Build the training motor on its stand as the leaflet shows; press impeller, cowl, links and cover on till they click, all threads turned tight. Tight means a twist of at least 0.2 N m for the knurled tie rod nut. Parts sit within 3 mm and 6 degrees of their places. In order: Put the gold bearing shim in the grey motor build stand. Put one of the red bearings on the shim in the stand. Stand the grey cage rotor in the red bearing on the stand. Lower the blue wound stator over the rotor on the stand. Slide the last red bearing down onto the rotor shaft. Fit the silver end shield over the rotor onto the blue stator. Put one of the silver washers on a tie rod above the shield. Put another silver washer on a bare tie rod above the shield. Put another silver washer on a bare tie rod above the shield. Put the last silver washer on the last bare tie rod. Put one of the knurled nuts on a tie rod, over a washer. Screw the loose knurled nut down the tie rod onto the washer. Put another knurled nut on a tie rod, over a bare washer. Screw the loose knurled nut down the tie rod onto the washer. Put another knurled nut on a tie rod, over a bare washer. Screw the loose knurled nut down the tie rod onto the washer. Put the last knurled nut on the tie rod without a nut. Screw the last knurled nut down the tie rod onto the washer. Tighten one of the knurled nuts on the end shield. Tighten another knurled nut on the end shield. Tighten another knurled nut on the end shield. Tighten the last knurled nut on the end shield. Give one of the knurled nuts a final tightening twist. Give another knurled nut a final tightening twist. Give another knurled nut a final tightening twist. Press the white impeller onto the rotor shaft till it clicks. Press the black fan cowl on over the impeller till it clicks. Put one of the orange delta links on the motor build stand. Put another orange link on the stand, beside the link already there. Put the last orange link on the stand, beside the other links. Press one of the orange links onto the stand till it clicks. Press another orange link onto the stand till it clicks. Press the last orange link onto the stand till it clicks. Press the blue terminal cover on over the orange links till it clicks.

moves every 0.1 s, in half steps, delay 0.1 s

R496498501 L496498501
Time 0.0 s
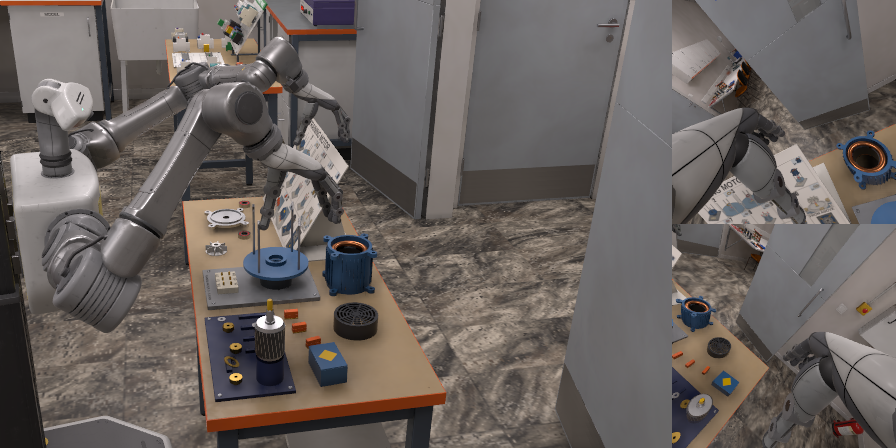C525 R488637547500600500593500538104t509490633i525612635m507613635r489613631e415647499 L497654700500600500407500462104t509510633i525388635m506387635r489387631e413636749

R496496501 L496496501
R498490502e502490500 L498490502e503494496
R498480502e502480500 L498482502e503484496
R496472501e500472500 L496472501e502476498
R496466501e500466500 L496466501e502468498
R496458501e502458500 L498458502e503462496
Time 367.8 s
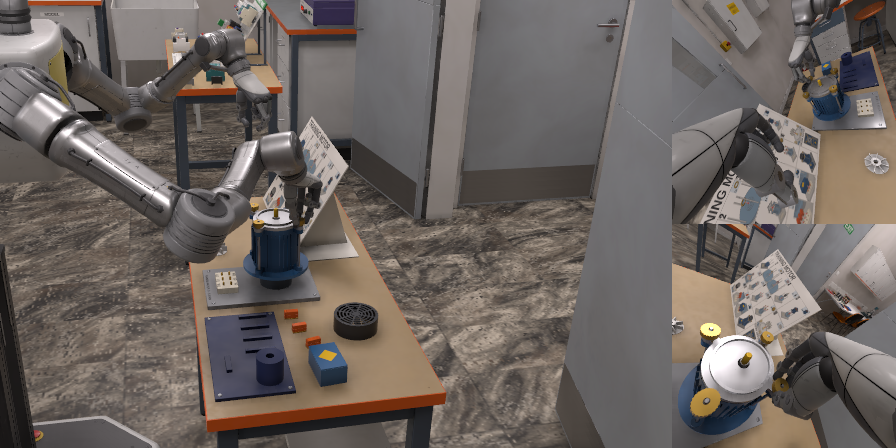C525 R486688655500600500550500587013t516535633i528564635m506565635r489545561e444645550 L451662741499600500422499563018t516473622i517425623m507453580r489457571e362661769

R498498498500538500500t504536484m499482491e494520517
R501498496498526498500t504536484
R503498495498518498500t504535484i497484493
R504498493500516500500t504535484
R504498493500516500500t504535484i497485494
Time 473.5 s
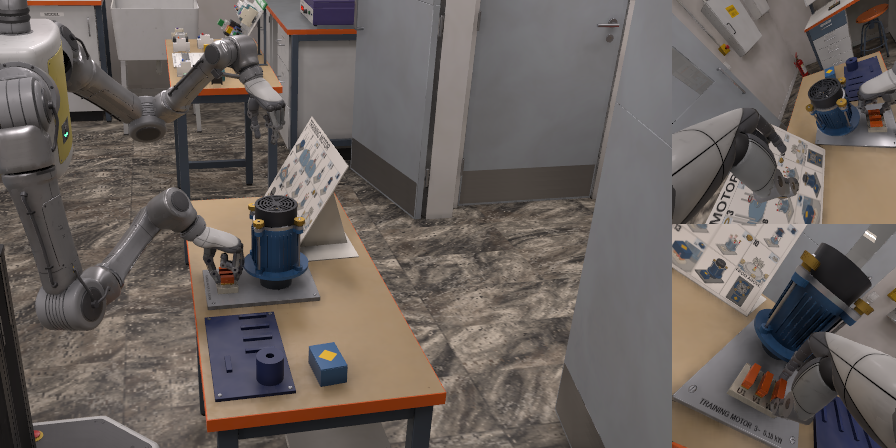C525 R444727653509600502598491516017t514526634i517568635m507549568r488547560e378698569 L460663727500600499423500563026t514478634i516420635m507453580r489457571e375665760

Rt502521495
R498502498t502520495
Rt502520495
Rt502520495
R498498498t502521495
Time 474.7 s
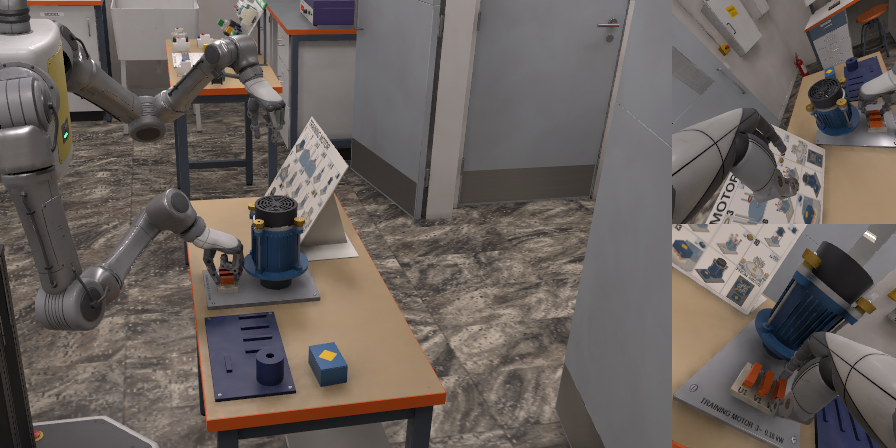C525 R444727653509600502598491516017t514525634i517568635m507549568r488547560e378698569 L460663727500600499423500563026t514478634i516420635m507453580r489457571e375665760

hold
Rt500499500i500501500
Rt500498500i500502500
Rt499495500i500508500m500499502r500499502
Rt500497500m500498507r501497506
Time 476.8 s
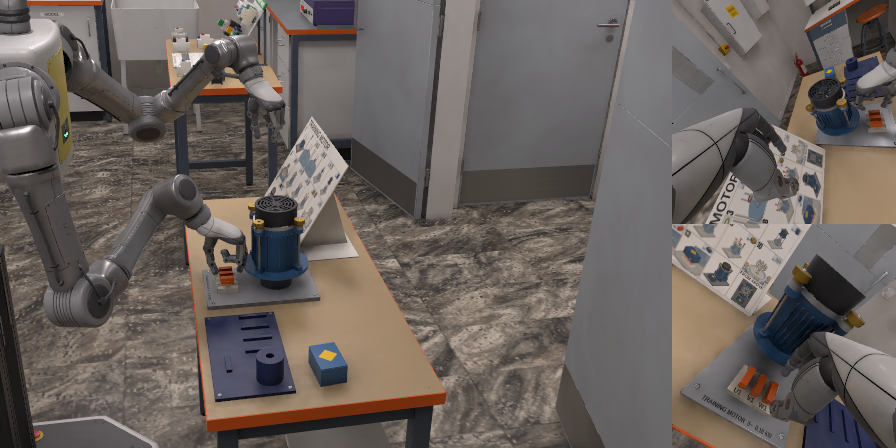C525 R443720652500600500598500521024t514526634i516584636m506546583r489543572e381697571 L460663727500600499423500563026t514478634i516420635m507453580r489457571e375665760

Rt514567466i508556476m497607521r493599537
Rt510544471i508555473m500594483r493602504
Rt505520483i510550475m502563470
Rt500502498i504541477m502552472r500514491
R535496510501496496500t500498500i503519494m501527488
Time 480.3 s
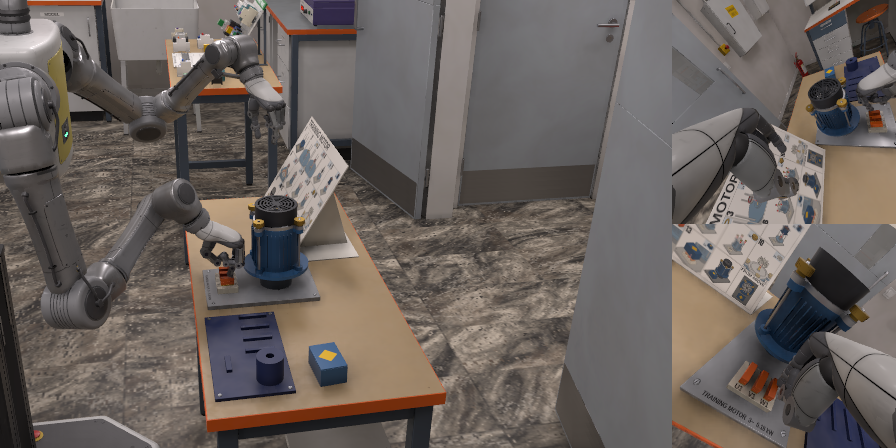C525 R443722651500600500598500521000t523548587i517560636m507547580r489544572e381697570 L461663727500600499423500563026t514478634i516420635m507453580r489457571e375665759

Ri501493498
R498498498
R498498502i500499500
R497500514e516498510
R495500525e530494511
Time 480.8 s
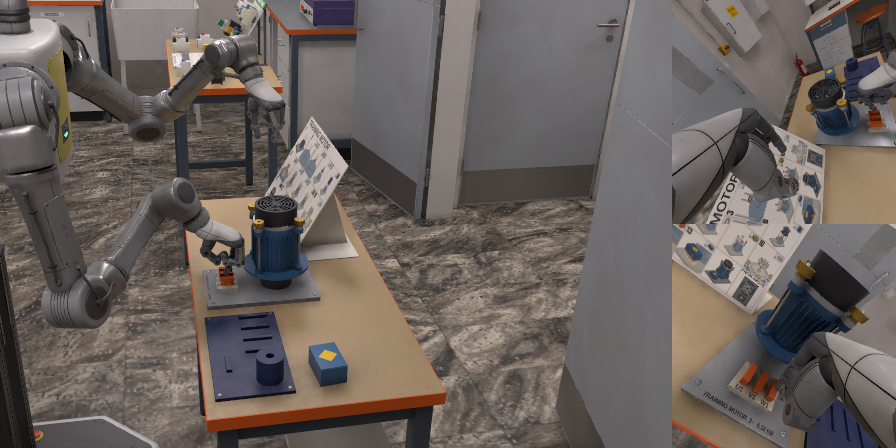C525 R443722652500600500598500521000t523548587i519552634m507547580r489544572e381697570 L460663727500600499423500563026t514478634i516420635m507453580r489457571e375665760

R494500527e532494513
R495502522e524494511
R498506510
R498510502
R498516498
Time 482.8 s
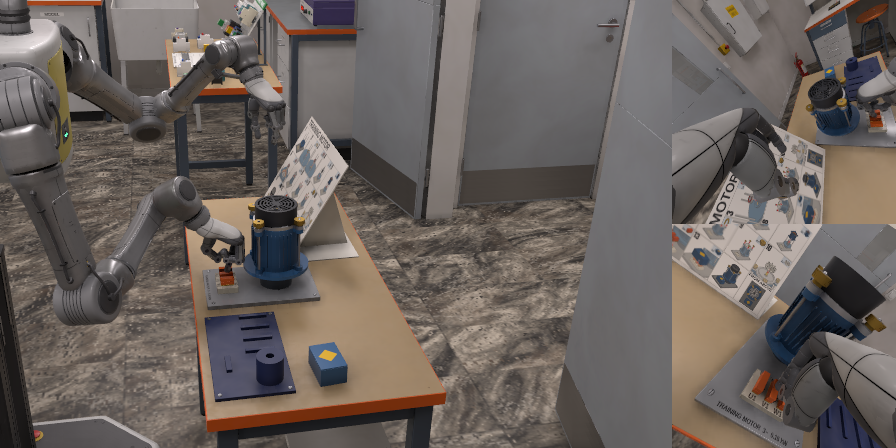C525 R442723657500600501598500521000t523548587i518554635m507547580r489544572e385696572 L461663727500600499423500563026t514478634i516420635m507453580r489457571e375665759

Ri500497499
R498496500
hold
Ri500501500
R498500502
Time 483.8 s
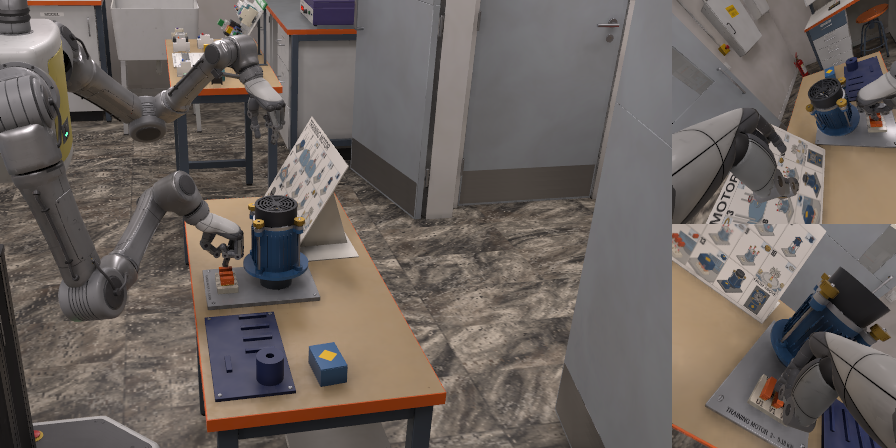C525 R441722662500600500598500521000t522548587i519551634m507547580r489544572e387696577 L460663727500600499423500563026t514478634i516420635m507453580r489457571e375665760

R498512502
R498514498
R497520495
R497526493
R497530493i499503501
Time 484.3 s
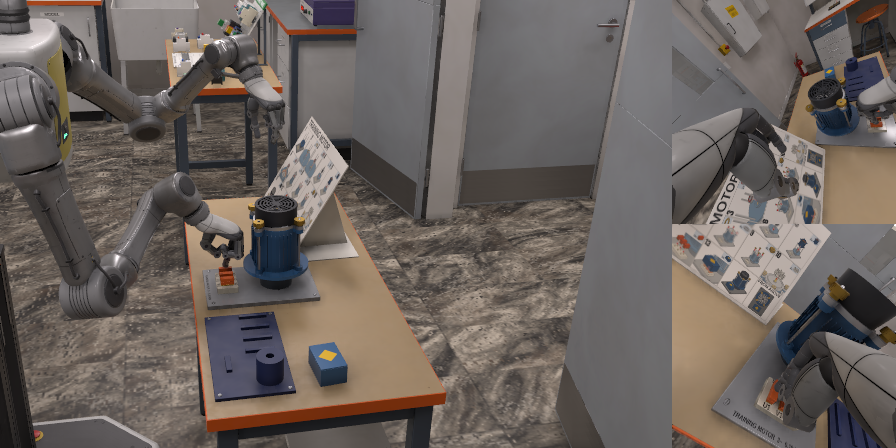C525 R441724664501600501597499522000t523548587i519549634m507547580r489544572e387696578 L460663727500600499423501563026t514478634i516420635m507453580r489457571e375665760

R496534491
R494538489
R495538485i499506502
R496540483i498507502
R496538481
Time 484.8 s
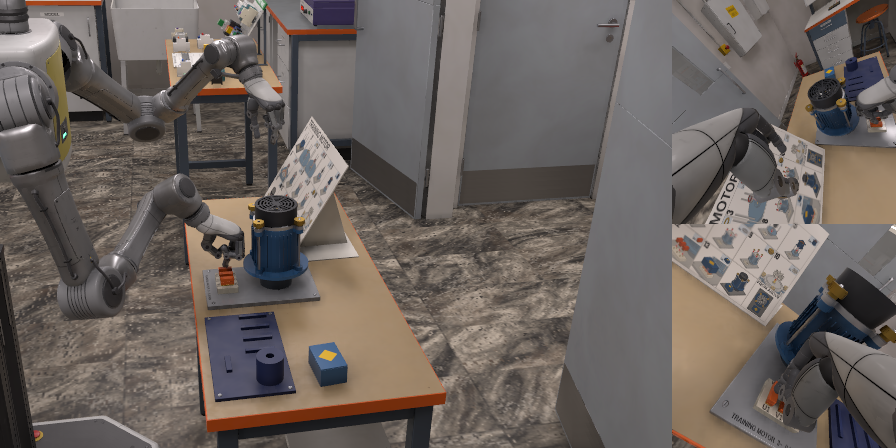C525 R442724664502600502597498523000t522547587i519547633m507547580r489544572e386696577 L460663727500600499423501563026t514478634i516420635m507453580r489457571e375665759

R494534482i498506502
R495524487i498508503
R494512490
R493502494i498509503
R495494495i498510503
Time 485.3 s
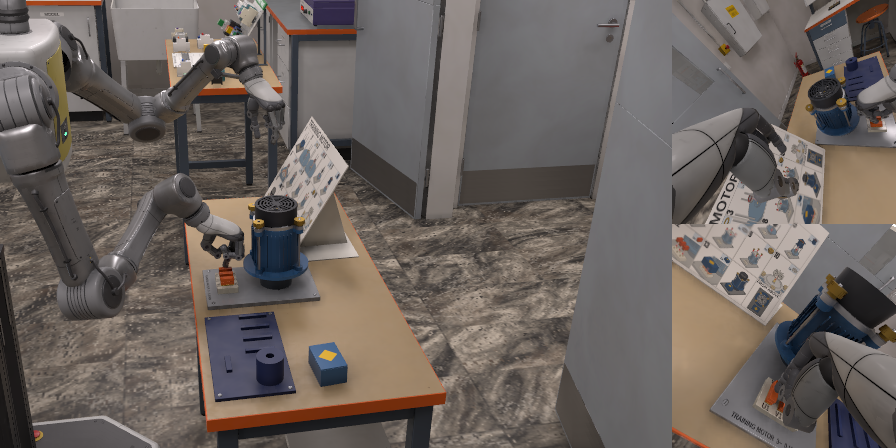C525 R441724664501600502597499522000t522547587i519549634m507547580r489544572e386696577 L460663727500600499423500563026t514478634i516420635m507453580r489457571e375665759

R497490497e509496506
R498490500e511496504
R498494500i501496499
Ri501494498
Ri501494498
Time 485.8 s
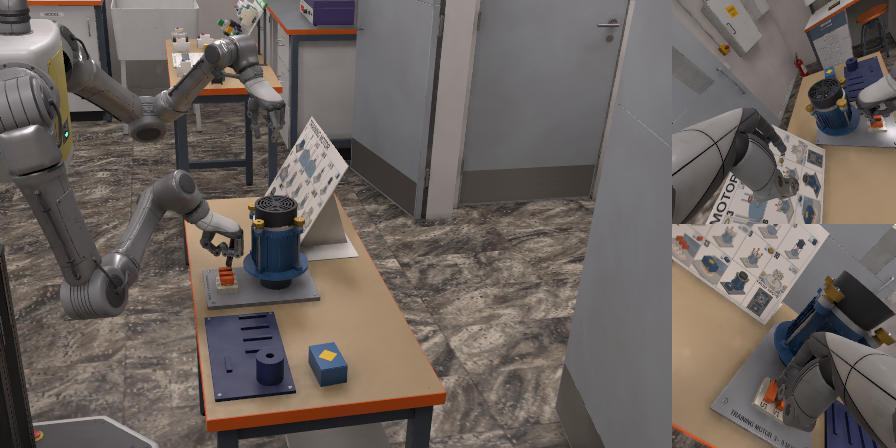C525 R441722663500600500598500522000t523548587i518558636m507547580r489544572e387696578 L461663727500600499423500563026t514478634i516420635m507453580r489457571e375665760

hold
R495490495i500499500
R490472492i500499500
R488460481500494500500i500499500
R496468462500486500500
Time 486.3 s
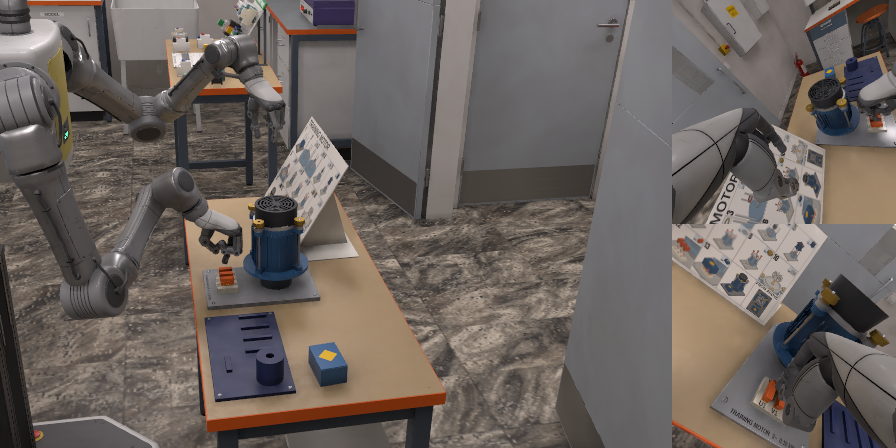C525 R440720663500600500597500522000t523548587i519552635m507547580r489544572e387696578 L461663727500600499423500563026t514478634i516420635m507453580r489457571e375665760

R506482442500478500500
R516492424500470502500e523480403
R521498414500466502500e527468383
R523498411500464500500i500501500e524460378
R521498410500464500500e522452378
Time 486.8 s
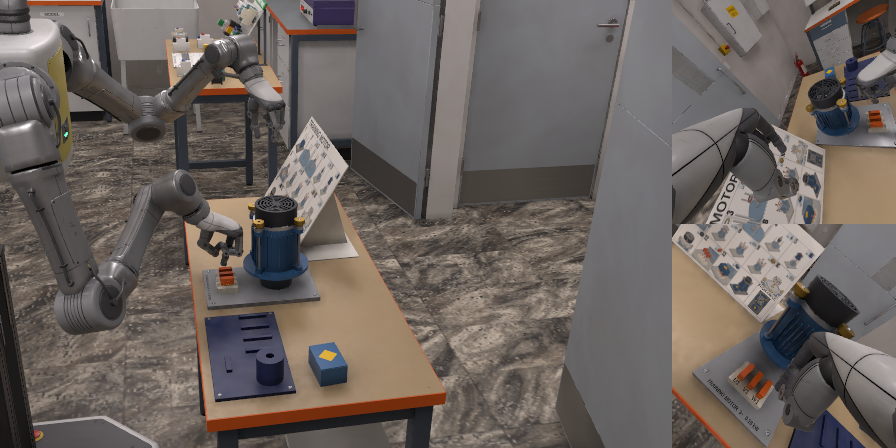C525 R442715647500600500590500543000t523548587i519551634m507547580r489544572e391692557 L461663727500600499423501563026t514478634i516420635m507453580r489457571e375664759

R523498413502464500500i500501500
R528498418502464500500
R537500422500464500500
R546500428500464500500i500502501
R555498436500464502500
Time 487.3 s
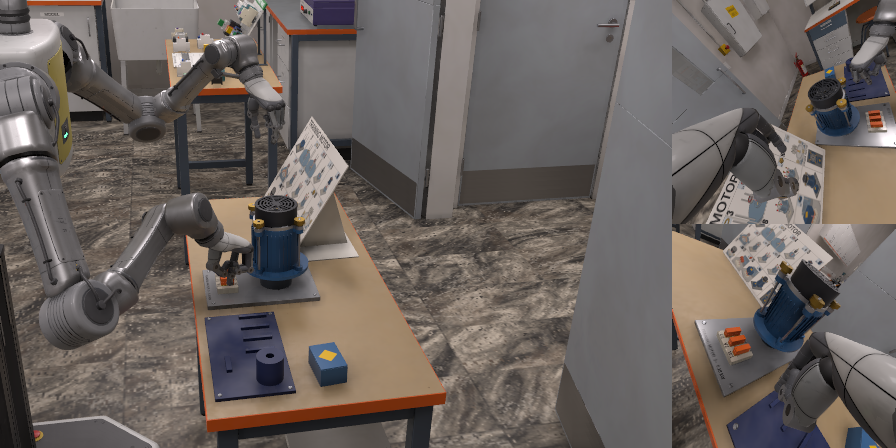C525 R450715625500600499570500571000t522547587i519549634m507547580r489544572e397676527 L460663727500600499423501563026t514478634i516420635m507453580r489457571e375665760

R561498444500464502500
R571498448502464500500
R574498453502464500500
R577498455500464500500
R577498455500464500500
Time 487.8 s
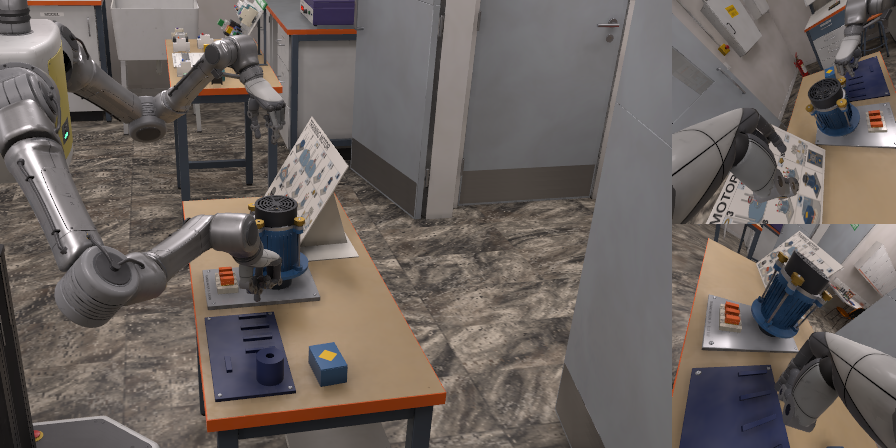C525 R467715610500600500542500591000t523548587i519551634m507547580r489544572e412652513 L461663726500600500423500563026t514478634i516420635m507453580r489457571e375665760

R575498457500466500500
R565496463500468500500
R549496472500474500500
R532496482500484500500
R512496492
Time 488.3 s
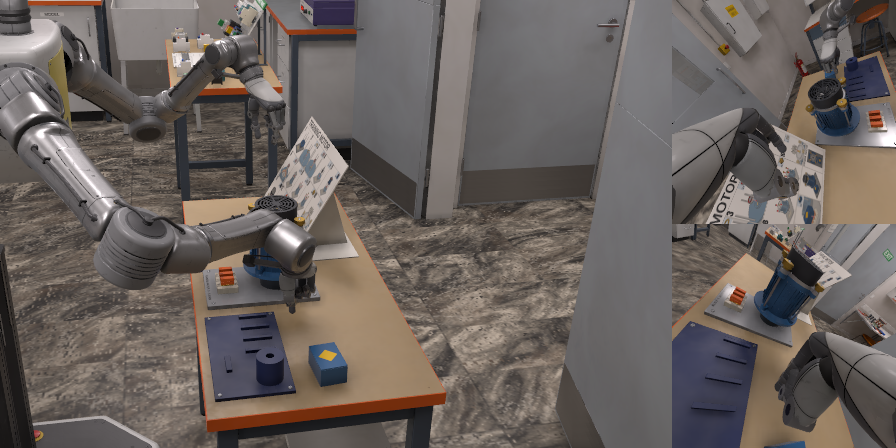C525 R487715599500600500513500599000t523548587i519551634m507547580r489544572e426637516 L461663726500600500423500563026t514478634i516420635m507453580r489457571e375665760

R500498498500498502500
hold
hold
Rt500500501i499502501
Rt499500514i499515503m500500508
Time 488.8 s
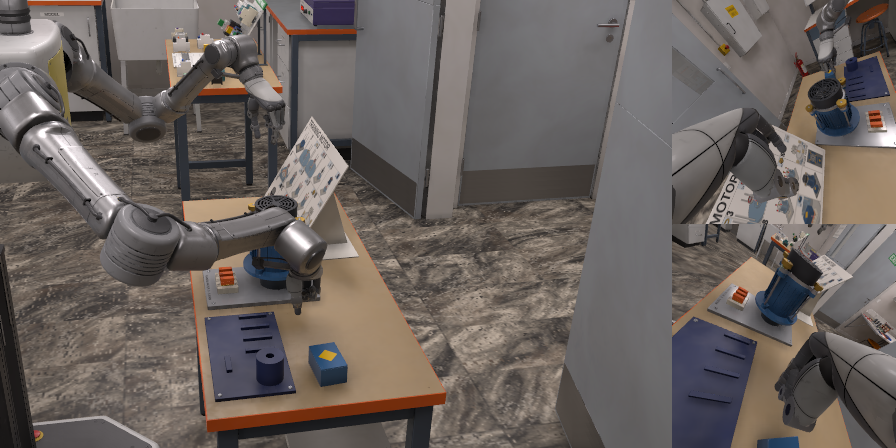C525 R489715598499600500510500600000t523548587i519551634m507547580r489544572e427637517 L460663726500600500423500563026t514478634i516420635m507453580r489457571e375665760

R496498501t494486537i501534505m499507529
Rt489458544i504544502m499534548
Rt488446529i506543497m501560542
Ri505528496m502550522
Rt497481499i503514497m500532505
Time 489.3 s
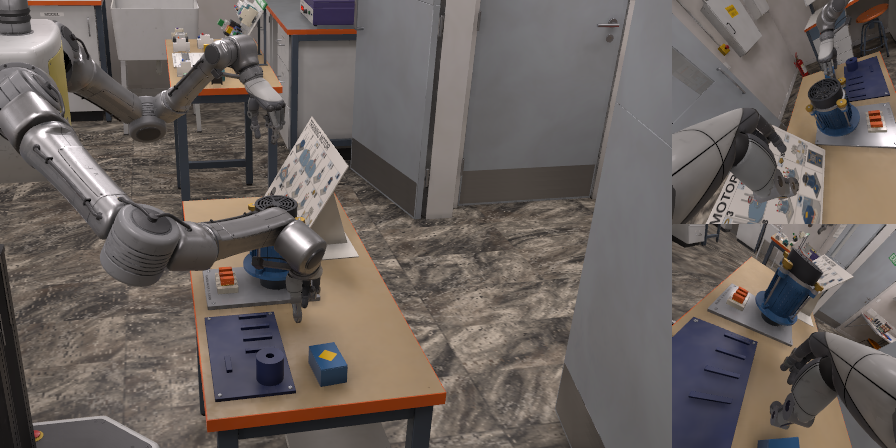C525 R488715598499600500510500600063t512510635i522599638m506580631r489544572e427637517 L461663726500600500423500563026t514478634i516420635m507453580r489457571e375665760

Rt499493498m500513500
Ri501501500
R501498494500496498500t500499500i501499500m500501500
R512498482500490498500
R524498466500482500500
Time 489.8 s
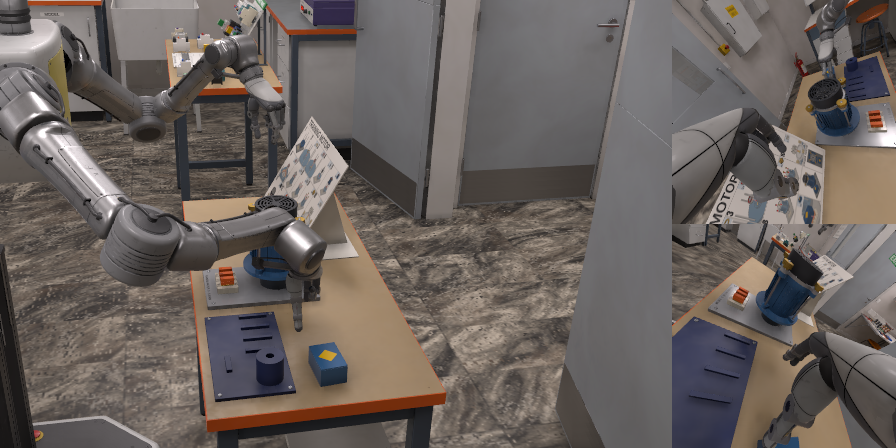C525 R489715598500600500509500600104t509490633i526611635m507613635r489544572e427637517 L461663726500600500423500563026t514478634i516420635m507453580r489457571e375665760

R535498452500474500500t500501500
R541498443500468500500
R541498441500466500500
R540498445498468500500
R535506450498472500500
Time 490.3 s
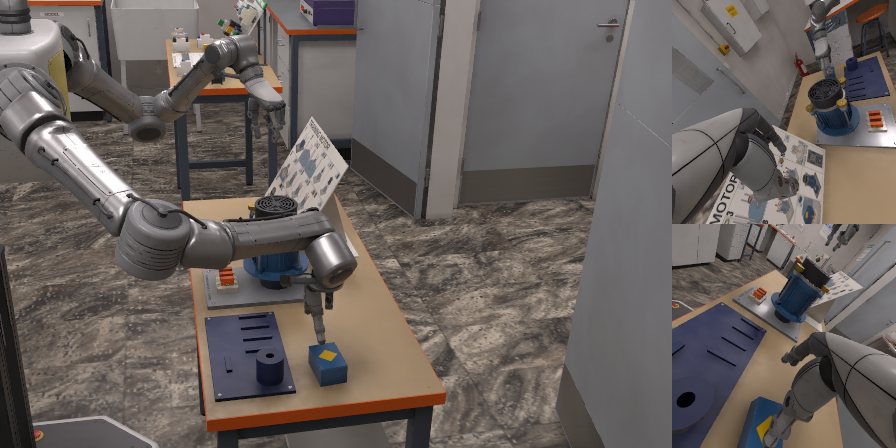C525 R498715585500600501484499599103t509491633i526607637m507612636r489544572e432637522 L461663726500600500423500563026t514478634i516420635m507453580r489457571e375665760

R524516464498480500500
R511528480498488500500
R502530492
R498518498
hold
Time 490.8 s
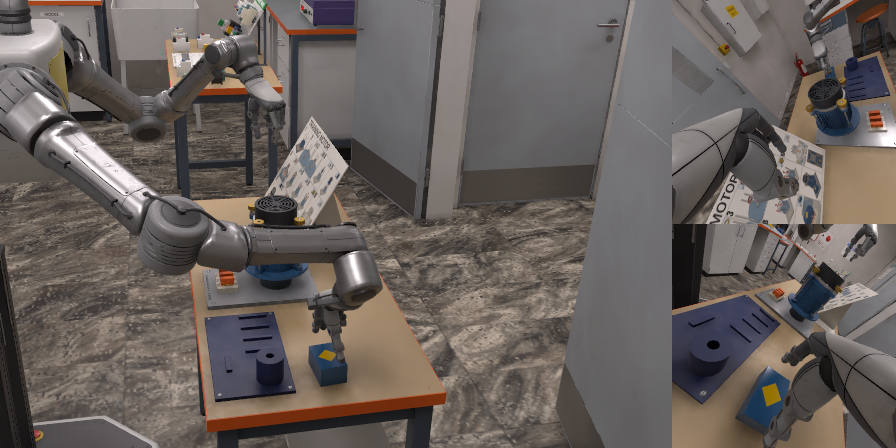C525 R504720577500600501469500595102t509491633i526607637m507612636r489544572e437639531 L461663726500600500423500563026t514478634i516420635m507453580r489457571e375665760

hold
hold
hold
hold
hold
hold
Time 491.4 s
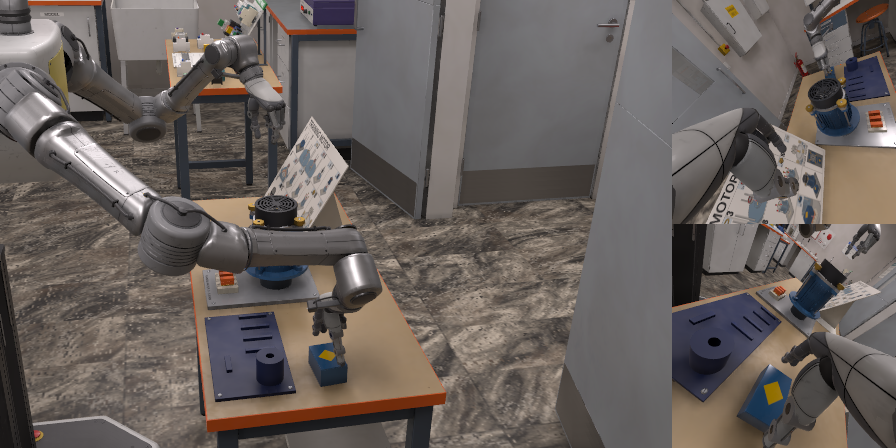C525 R504721577500600500469500595102t509491633i526607637m507612636r489544572e437640531 L461663726500600500423500563026t514478634i516420635m507453580r489457571e375665760

hold
hold
R497498503
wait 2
R496496499
R496498499
R498514500
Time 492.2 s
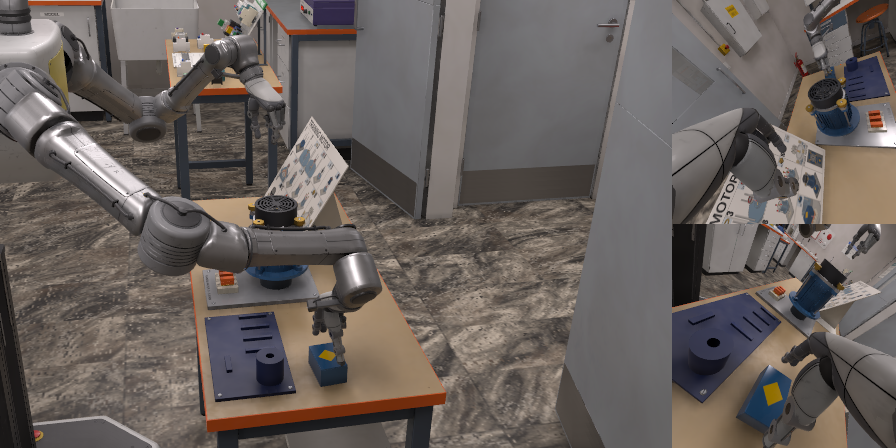C525 R504721577500600500469500595102t509491633i526607637m507612636r489544572e437640531 L461663726500600500423500563026t514478634i516420635m507453580r489457571e375665760

R498534502
R498544502
R498540502
R496524499500500500500
R496508499e509500516
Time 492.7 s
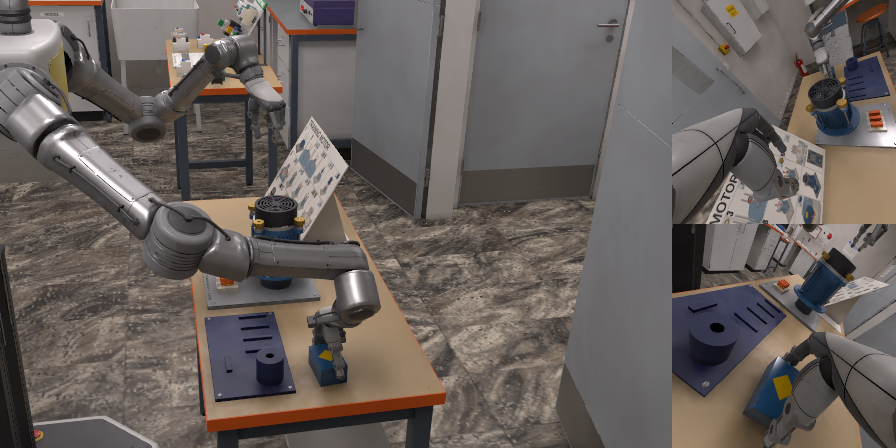C525 R504731577500600500469500595102t509491633i526607637m507612636r489544572e438644536 L461663726500600500423500563026t514478634i516420635m507453580r489457571e375665760

hold
Rt500503501
Rt501507501i500501499m500496500
Rt502510501i500498499m500493500
Rt502510500i500495499m500490500
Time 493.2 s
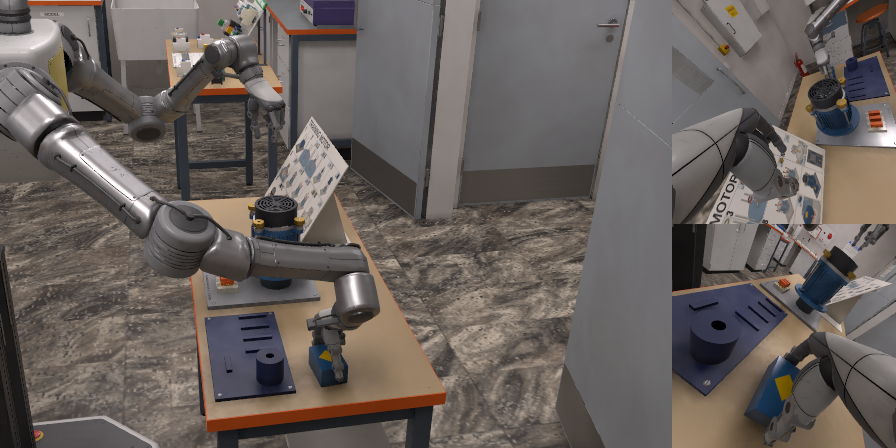C525 R504731577500600500469500595096t510496634i525605637m507610636r489544572e438644537 L461663726500600500423500563026t514478634i516420635m507453580r489457571e375665760

Rt499496500i500507498m500489500
Rm500489500
Rt500502500i500501500m500501500
Rt501517501i500489502m500501500r500500498
Rt502525500i500486501m500496499r500500497
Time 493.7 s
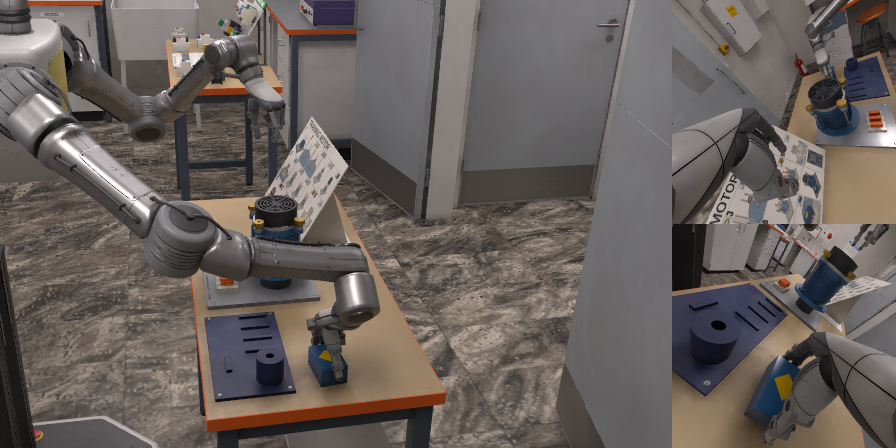C525 R504731577500600500469500595090t510498635i525608636m507600636r489544572e438644537 L461663726500600500423500563026t514478634i516420635m507453580r489457571e375665760

Rt500520500i499489501m500488499r500500497
Rt500518500m500485499r500500497
Rt500519499i499491501r500500497
Rt500519499r500500497
Rt499520499i500493500r500501497
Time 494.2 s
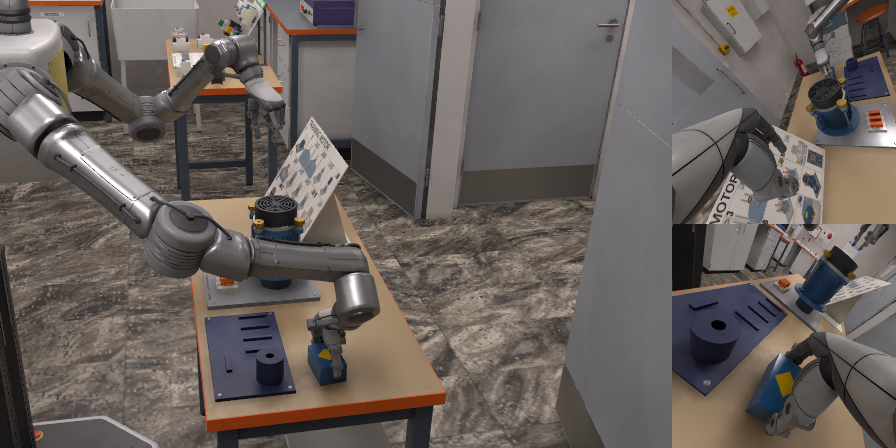C525 R504731577500600500469500595082t511503634i525601636m507600635r489544566e438644537 L461663726500600500423500563026t514478634i516420635m507453580r489457571e375665760

Rt499521500r500501497
Rt499521500r500501497
R498486500t499521500r500501497
R498472502t499521500
R489464506t499521500r500501498
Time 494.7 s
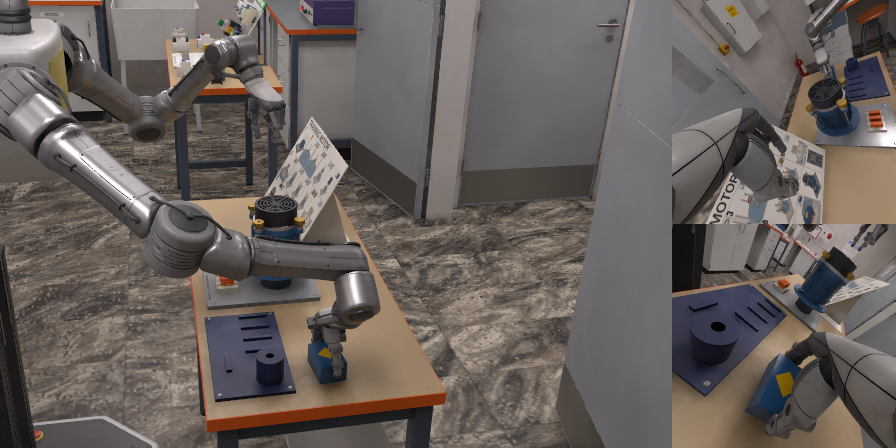C525 R504730577500600500469500595082t511503634i526600636m507600635r489546562e438644537 L461663726500600500423500563026t514478634i516420635m507453580r489457571e375665760

R477464513t499521500r500501499
R458472524t499521500
R441480536t499521500
R424486547502502500500t499521500
R415486553502504500500t499521500e470492459
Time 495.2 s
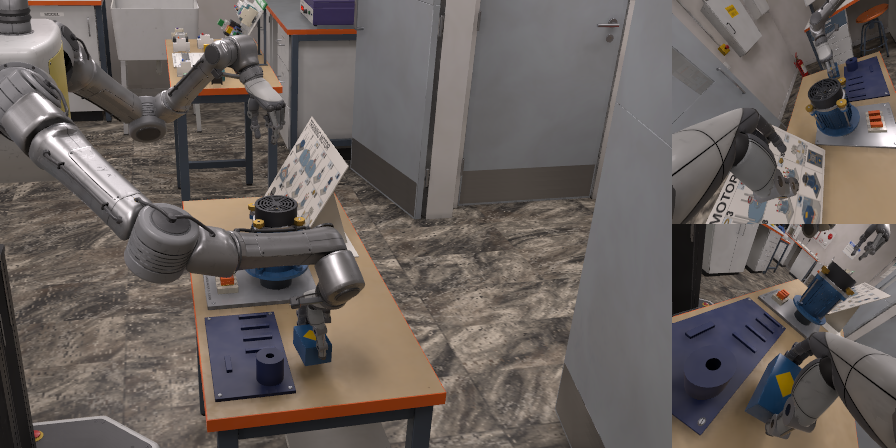C525 R494723583500600500469500595082t511503634i526600636m507600635r489547560e433641526 L461663726500600499423500563026t514478634i516420635m507453580r489457571e375665760

R410486556t498521500
R410486556500502500500t498521500i500494501
R412486559500502500500t498521500
R415486561502504500500t498521500
R420486567t498521500
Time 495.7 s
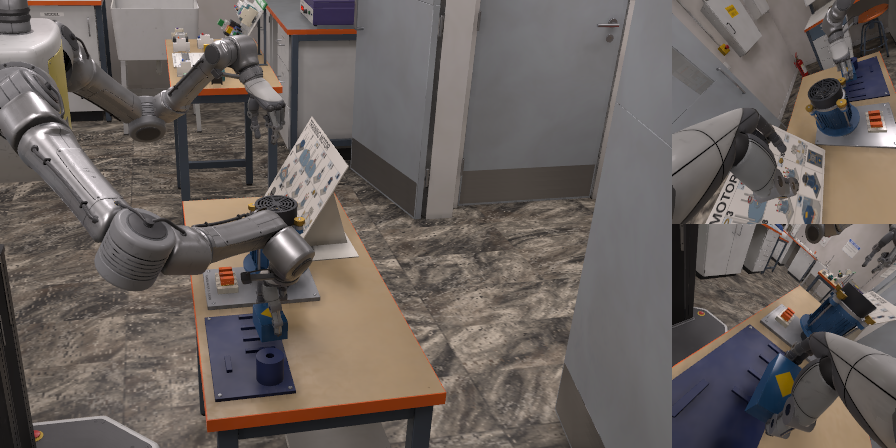C525 R471719599501600499472501596082t511503634i526601636m507600635r489547560e425639516 L461663726500600499423500563026t514478634i516420635m507453580r489457571e375665760

R427486574502502502500t498521500
R435484582502502502500t498521500
R445484586502502500500t498521500
R452486592500502500500t498521499
R459486594500504500500t498521499
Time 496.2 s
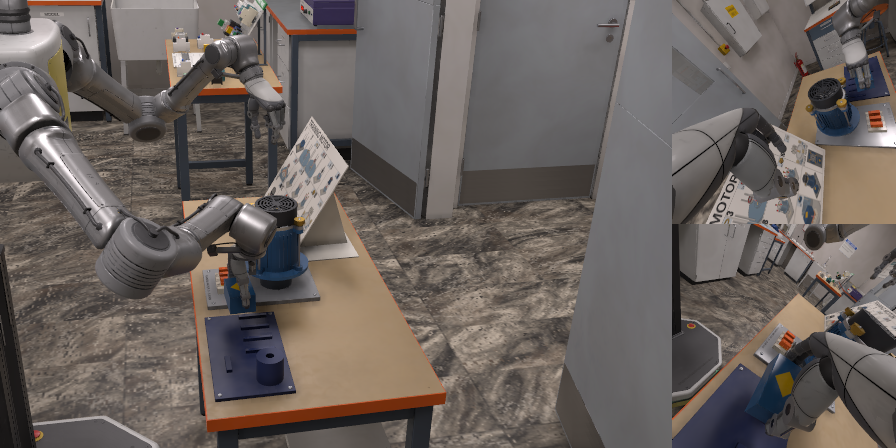C525 R454716620500600500474500597082t511503634i526600636m507600635r489547560e425644519 L461663726500600500423500563026t514478634i516420635m507453580r489457571e375664760

R463486596t498521500
R463486596502502498500t498521500
R463484594502502498500t498521500
R465486589500502500500t497521500
R471494576500502500500t497521500
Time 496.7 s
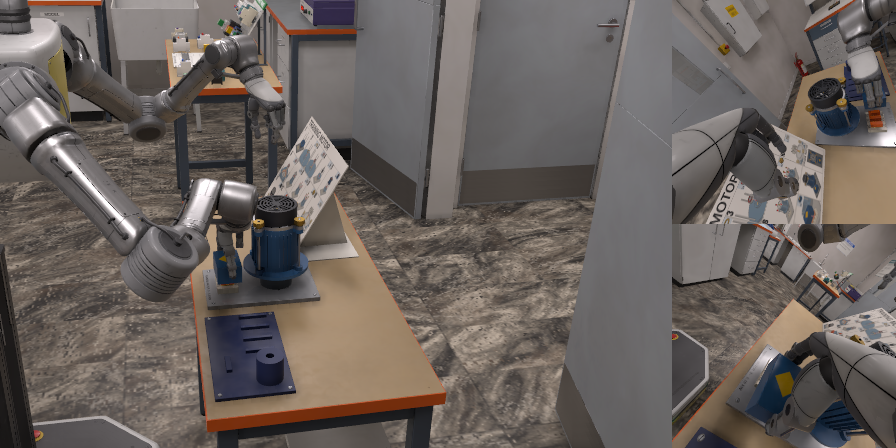C525 R444712646500600500477500597082t511503634i526601636m507600635r489547560e430655536 L461663727500600500423500563026t514478634i516420635m507453580r489457571e375664760

R481502561t497521500
R492516539t497521499
R502528521t497521499
R505524507t497521499
Rt497521500
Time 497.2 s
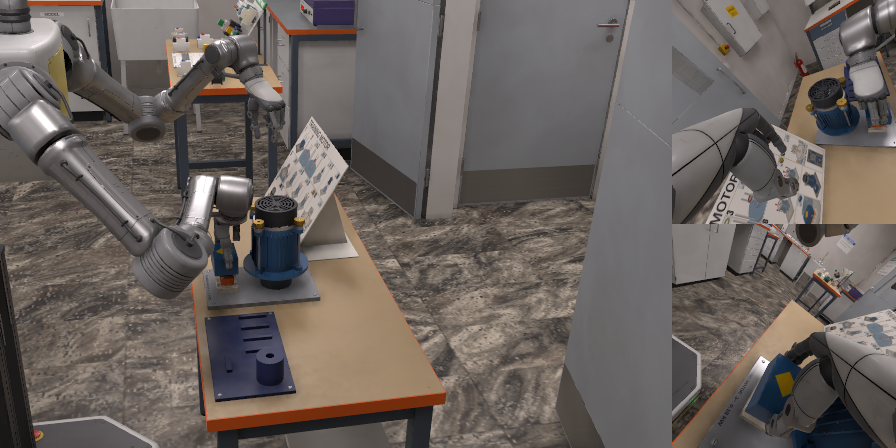C525 R442716658500600499478500597082t511503634i526601636m507600635r489547560e432662549 L461663727500600499423500563026t514478634i516420635m507453580r489457571e375664760

Rt497521500
Rt497521500
R498498498500502500500t497521499
Rt497521499
Rt497521499
Rt497521500
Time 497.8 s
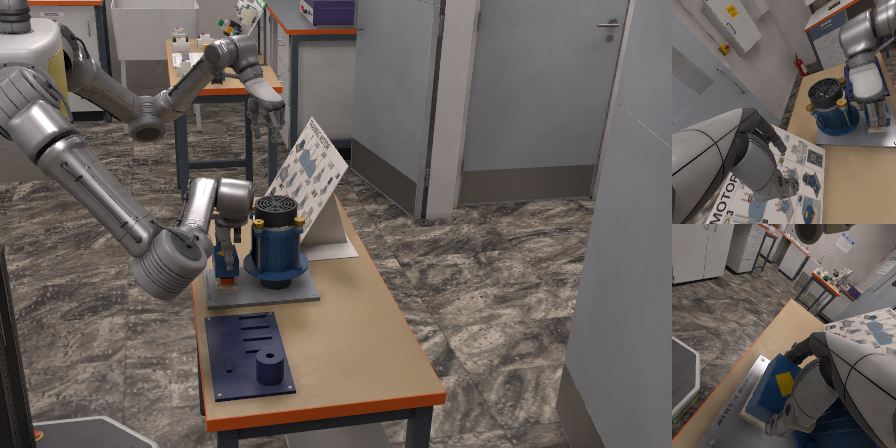C525 R442717658500600500478500598082t511503634i526601636m507600635r489547560e431663549 L461663727500600499423500563026t514478634i516420635m507453580r489457571e375665760

Rt497521500
Rt497521500
Rt497521499
Rt496521499
Rt496521499
R498500498t496521500
Rt496521500
R498498498t496521500
Rt496521499
R498498498t496521499
R498500498t496521499
R500502498502502498500t496521499
R500506498t496521500
